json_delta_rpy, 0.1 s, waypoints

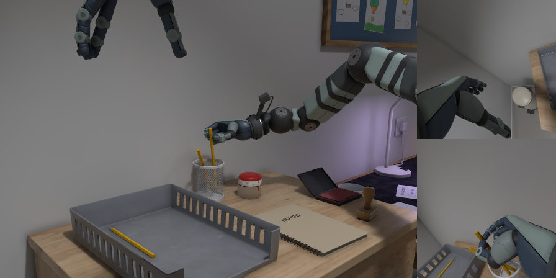R 515 -542 165, 58 76 -27, 80 -61 0, 0, tips 15 29 91, 16 44 92, 5 38 54, -8 35 48. L 561 -2 377, 0 0 -100, -100 0 0, 81, tips 13 10 103, 18 -89 104, 3 -89 105, -11 -90 102. Camera 445 464 372, 7 -98 -20, -100 -7 0

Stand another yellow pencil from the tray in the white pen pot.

{"right": {"position": {"x": -0.1, "y": -1.9, "z": -8.1}, "rotation": {"roll": -0.1, "pitch": 0.0, "yaw": 0.0}, "thumb": {"thumb_x": 0.5, "thumb_y": 5.2, "thumb_z": -2.3}, "index": {"index_x": 0.5, "index_y": -5.5, "index_z": -3.1}, "middle": {"middle_x": 0.0, "middle_y": -0.5, "middle_z": 0.2}, "ring": {"ring_x": 0.0, "ring_y": -0.9, "ring_z": 1.4}}, "left": {"position": {"x": 0.5, "y": 0.1, "z": -0.2}, "rotation": {"roll": -0.1, "pitch": 0.0, "yaw": 0.0}}}
